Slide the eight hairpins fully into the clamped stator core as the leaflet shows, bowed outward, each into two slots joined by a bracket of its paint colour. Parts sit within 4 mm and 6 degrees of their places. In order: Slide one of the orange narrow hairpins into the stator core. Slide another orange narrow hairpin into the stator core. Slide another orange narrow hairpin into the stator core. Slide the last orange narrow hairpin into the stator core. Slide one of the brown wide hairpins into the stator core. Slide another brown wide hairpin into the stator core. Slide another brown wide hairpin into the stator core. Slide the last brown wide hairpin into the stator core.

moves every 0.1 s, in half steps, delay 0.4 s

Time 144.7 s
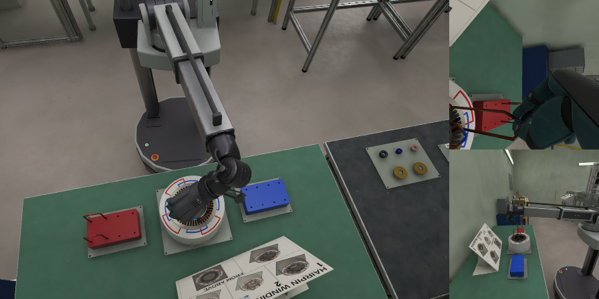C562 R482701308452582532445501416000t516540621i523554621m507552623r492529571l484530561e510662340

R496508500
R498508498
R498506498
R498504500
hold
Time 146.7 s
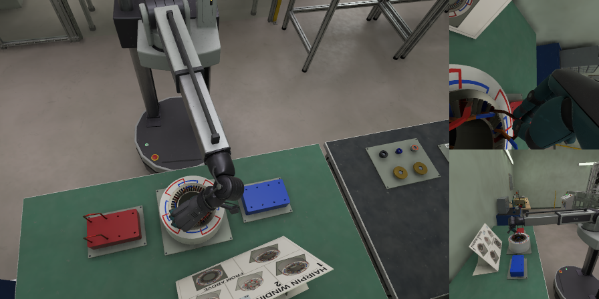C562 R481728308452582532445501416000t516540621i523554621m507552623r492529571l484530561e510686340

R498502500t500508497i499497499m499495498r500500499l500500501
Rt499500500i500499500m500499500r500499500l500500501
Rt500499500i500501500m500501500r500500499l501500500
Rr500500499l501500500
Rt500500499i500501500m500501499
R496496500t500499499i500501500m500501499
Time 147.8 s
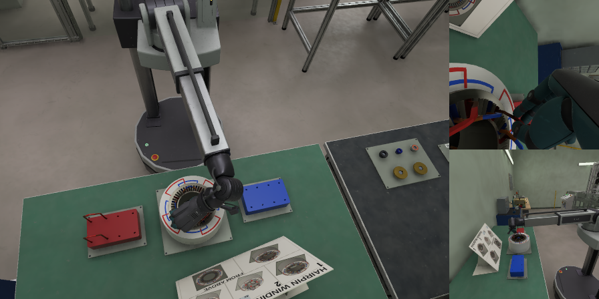C562 R481728308452582532445501416005t516537621i523557622m507556622r492529571l484530561e509685341

R456464502483544481500r499501503l500501503
R448478501479548481500m500501500
R446490503477548483500i500501500l500501502
R444494503477550485500l500501502
R446496505475550489500l500501502
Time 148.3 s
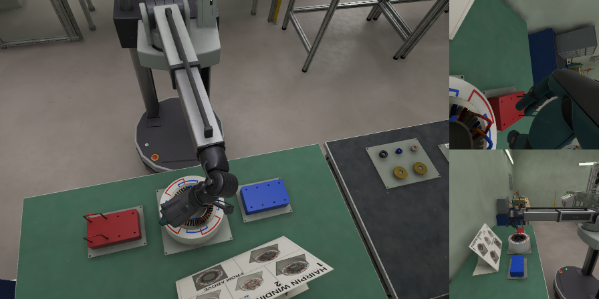C562 R475715309469589533428501430031t515524622i523570623m506571623r491530576l483531567e502672337

R448498505474548491500l500501502
R448500505474548493500
R448500505472548496500
R448500507472548498500
R452500507472550500500
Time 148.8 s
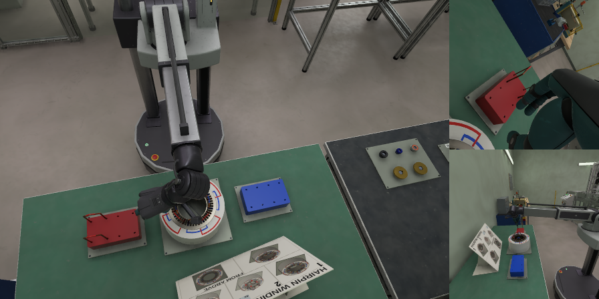C562 R461714309494598520405500470032t515524622i523571623m506571623r491531578l482532569e486667336

R452500505472550502500
R452500505472548506500
R452500505473548509500
R454502505475550511500
R454502505475550515500
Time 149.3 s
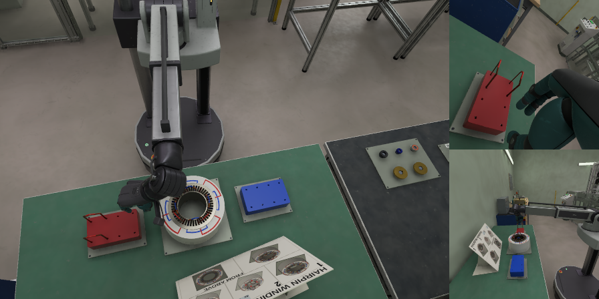C562 R448714310499600494401500516032t515524622i523571623m506571623r491531578l482532570e474668337

R454504505475550517500
R456504504477548519500
R456506502479550521500
R456510502483548521500
R456514502485546521500
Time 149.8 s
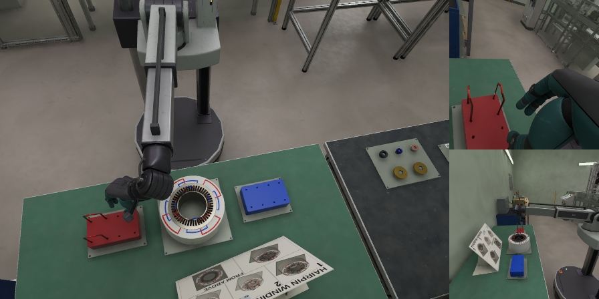C562 R435714311481595474419499558032t515524622i523571623m506571623r491531578l482532570e468671336

R456518502487544521500
R460522500491532516500
R468522500495516510500
R482514501500506504500
R494506500
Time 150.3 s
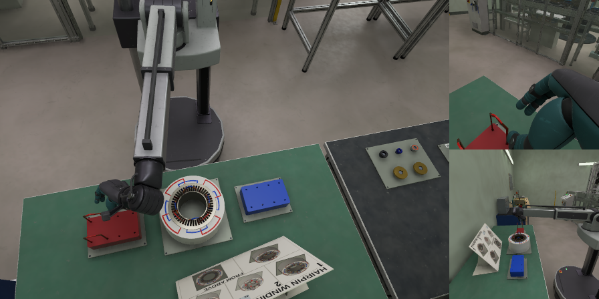C562 R422717312451584474452499588032t515524622i523571623m506571623r491531578l482532570e462679327

hold
hold
hold
hold
R500500500
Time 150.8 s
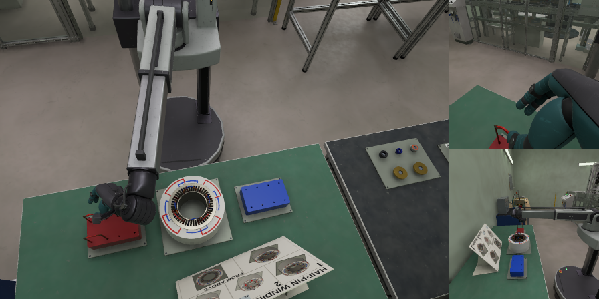C562 R418720312446581477459498591032t515524622i523571623m506571623r491531578l482532570e459683324

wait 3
R496518498t500504500i500494500m500496500
R490534497t500506500i500493500m500495500
R486540495i500492499m500495500
R484536495498500500500t500505500i500492499m500495500
R484530493t499505500m500495500
R488522493t499505500m500495500
R492512496t500505500i500497500m500495500
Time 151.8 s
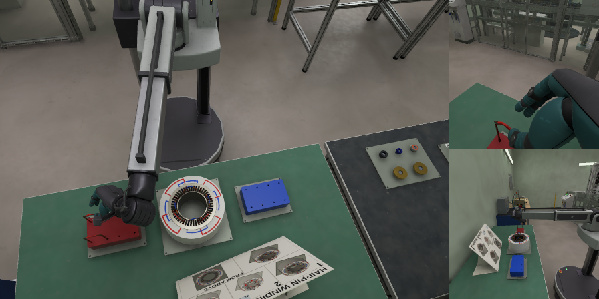C562 R416726312446581477459498591021t516529622i523564623m506566623r491531578l482532570e458688324

Rt500505500i500496499m500495500
Rt500505500i500496499m500495500
Rt500505500i500496499m500495500
Rt500505500i500497499m500495500
R500500500t500504498i500499500m500498499
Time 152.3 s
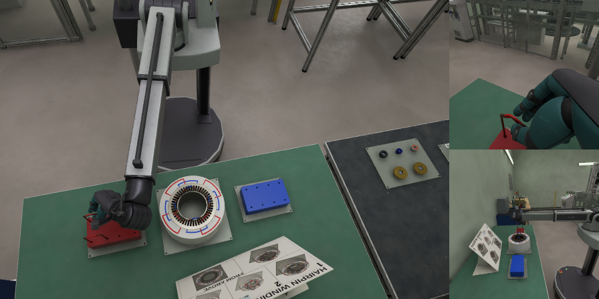C562 R413731311446581477459499591006t515536622i524557622m506558623r491531578l482532570e455693323

Rt501511495i499496499m499496497r500499497l501500498
Rt502517491i498493497m499493495r500499496l501499496
Rt502517492i498491497m499492496
Ri498491497m500491496r500499496l501499496
Rr500499496l501500496
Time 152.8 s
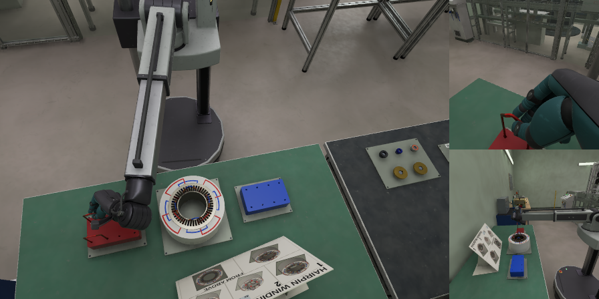C562 R413731311446581477459499591000t515540622i524555621m506555623r491531578l482532569e455693323

Rr500499496l501500496
Rt502517492r500499496l501500496
Rr500499496l501500496
Rr500499496l500500497
Rr500500496l500500498
Rr500500496l501499502
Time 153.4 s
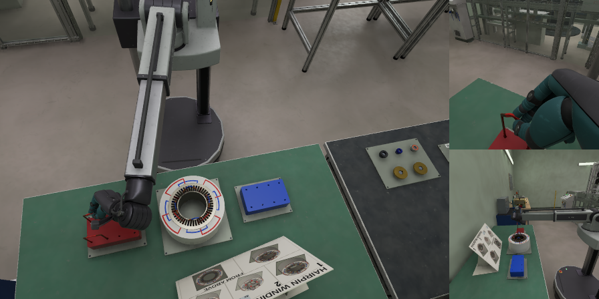C562 R413731311446581477459499591000t515540622i524553621m507554622r491529571l483531561e455693323

hold
hold
Rr500500498l501500503
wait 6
R500476500
R500452500
R500428500
R500416500500496500500
R498408500500482500500
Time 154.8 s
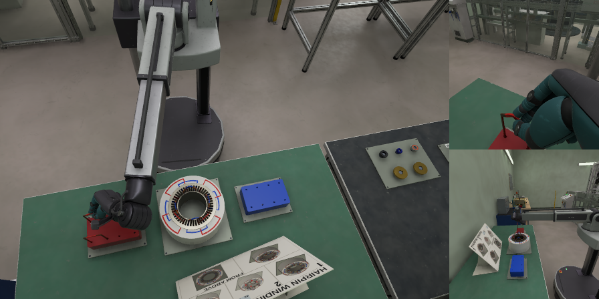C562 R413730311446581477459499591000t515540622i524553621m507553622r492528568l484530559e455691323

R498412502502468500500
R496428502500454500500
R496448504500446500500
R498456506500442502500
R502458506500442502500
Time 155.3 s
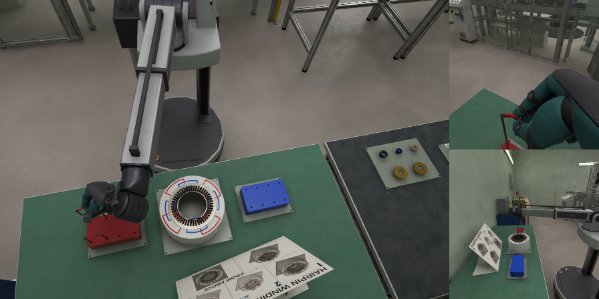C562 R413709311449581472451499587000t515540622i524553621m507554622r492528568l484530559e456672329

R510462509500440500500
R517468511500440500500
R523476513498442500500
R529486516498442500500
R531494516498440500500
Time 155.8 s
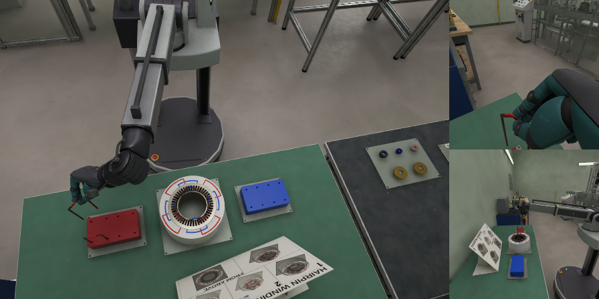C562 R414695312469581451415499552000t515540622i524553621m507554622r492528568l484530559e456661351

R531498516500442498500
R531502516500442498500
R533502516500440498500
R533500516500442498500
R533500514498440498500
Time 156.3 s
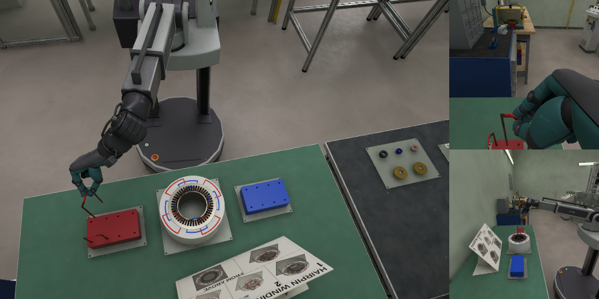C562 R423691315499581441400498500000t515540622i524553621m507554622r492528568l484530559e452658373

R533502514498440498500
R533502514500442498500
R533502512500442498500
R534502510500440498500
R534502510500440498500
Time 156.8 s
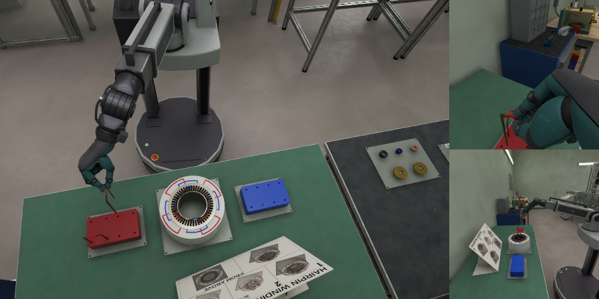C562 R433691320529581449414498448000t515540622i524553621m507554622r492528568l484530559e443659387

R534500510500442498500
R536500510500440496500
R536502510502440496500
R538502510502440498500
R538500510500440498500
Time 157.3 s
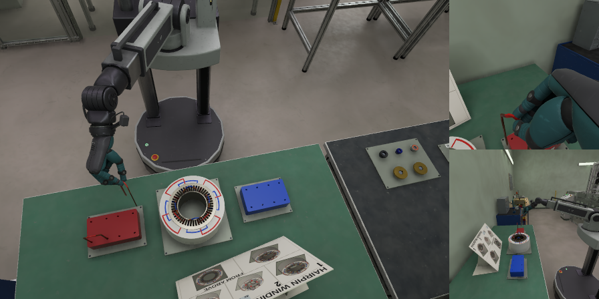C562 R443691324551581471453498412000t515540622i524553621m507554622r492528568l484530559e433659387

R538500508500440498500
R540500508502440498500
R542502510502440496500
R542502510502440496500
R540502510502442498500
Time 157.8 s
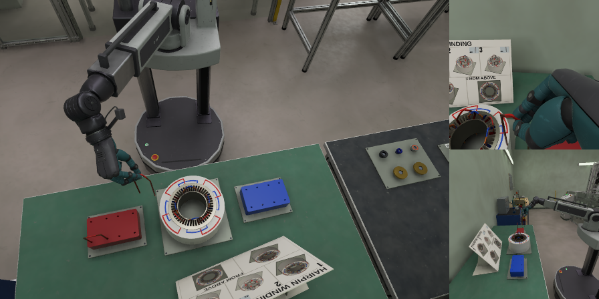C562 R454691329558582502506498400000t515540622i524553621m507554622r492528568l484530559e426658377

R540502510502442498500
R542512510502444498500
R542522510502448498500
R532532508502464500500
R518534505502480500500
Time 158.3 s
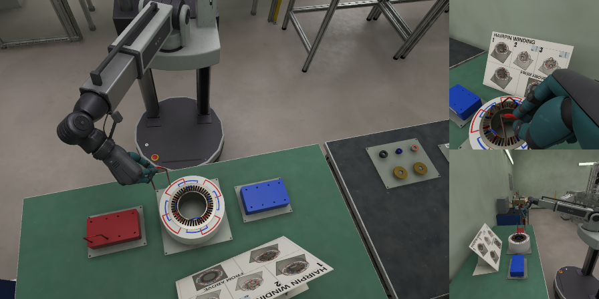C562 R465691333549581532557498418000t515540622i524553621m507554622r492528568l484530559e428658360

R508522502
hold
hold
hold
R509508486502502500500
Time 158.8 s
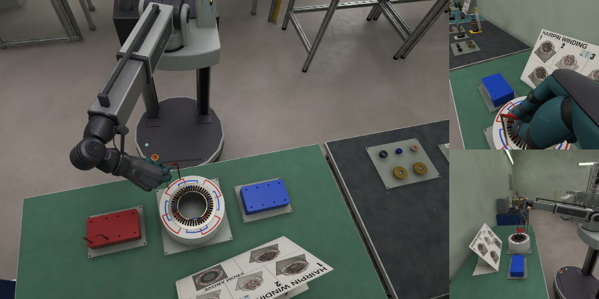C562 R472697336535581547581499441000t515540622i524553621m507554622r492528568l484530559e435664351

R519516473504506502500
R522516471504506502500
R517512477502504502500
R509506486
R502502494500502500500
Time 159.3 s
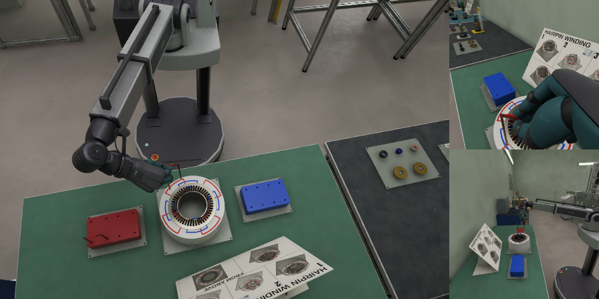C562 R474699334536581547580499440000t515540622i524553621m507554622r492528568l484530559e436665348

hold
hold
R500502500
R502504502502502502500
R502504502
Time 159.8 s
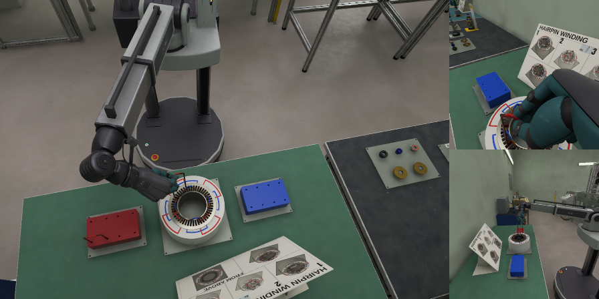C562 R477701330536580547578501438000t515540622i524553621m507554622r492528568l484530559e438666346

R502506500
R500508498
R500508498
R500508498
R500508498
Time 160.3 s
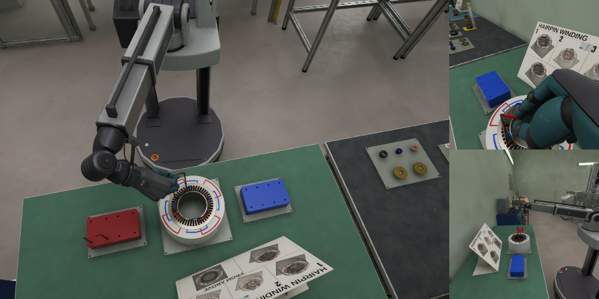C562 R477702330536580548578502437000t515540622i524553621m507554622r492528568l484530559e439667346

R498506500
R498504500
hold
hold
hold
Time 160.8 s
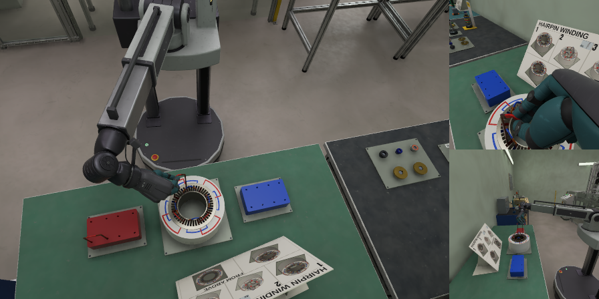C562 R477704330536580548578502437000t515540622i524553621m507554622r492528568l484530559e439669346

R500516498
R500536498
R498552500
R498562500
R498564500
R500562500
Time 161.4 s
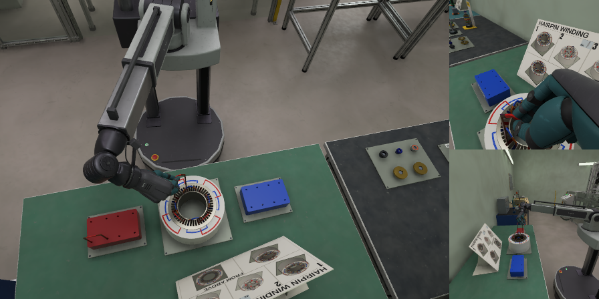C562 R477707330536580548578502437000t515540622i524553621m507554622r492528568l484530559e439672346

R500554498
R498544498
R498534500
R498524500
R500512498
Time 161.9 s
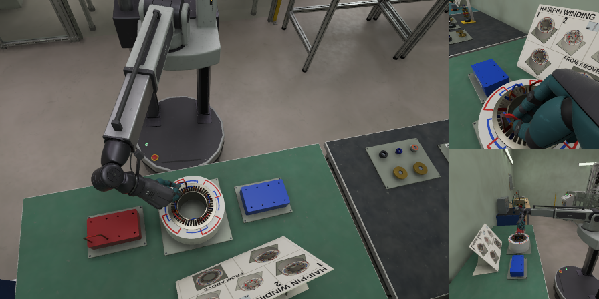C562 R477723330536580548578502437000t515540622i524553621m507554622r492528568l484530559e439686346

hold
hold
hold
R498500500t501509496i499496499m499496498r500500499l499500502
R498502500t501500500i500501500m500499500r500500501l500500501
